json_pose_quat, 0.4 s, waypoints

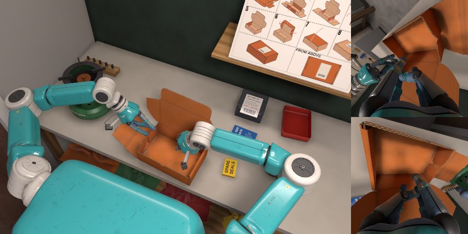R 412 -32 993, 23 39 -89, 55 71 45, 0, tips 0 21 110, 17 0 131, 0 25 130, -18 0 130. L 409 114 1033, 8 -63 -78, -12 77 -63, 0, tips 0 -19 108, 18 0 131, 0 -29 132, -17 0 131. Base. Camera -138 -227 1945, 56 23 -80, 39 -92 1
{"right": {"position": [0.412, -0.032, 0.993], "rotation": [0.048, 0.307, 0.923, 0.226], "gripper": 0.000, "thumb": [0.000, 0.021, 0.110], "index": [0.017, 0.000, 0.131], "middle": [0.000, 0.025, 0.130], "ring": [-0.018, 0.000, 0.130]}, "left": {"position": [0.409, 0.114, 1.033], "rotation": [0.018, -0.068, 0.940, -0.334], "gripper": 0.000, "thumb": [0.000, -0.019, 0.108], "index": [0.018, 0.000, 0.131], "middle": [0.000, -0.029, 0.132], "ring": [-0.017, 0.000, 0.131]}, "base": [0.000, 0.000, 0.000]}

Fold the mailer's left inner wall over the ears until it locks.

{"right": {"position": [0.414, 0.003, 0.944], "rotation": [0.064, 0.375, 0.911, 0.156], "thumb": [0.000, 0.022, 0.109], "index": [0.018, 0.000, 0.131], "middle": [0.000, 0.022, 0.130]}, "left": {"position": [0.405, 0.208, 1.036], "rotation": [0.035, -0.136, 0.917, -0.374], "thumb": [0.000, -0.021, 0.107], "middle": [0.000, -0.026, 0.132], "ring": [-0.018, 0.000, 0.131]}}
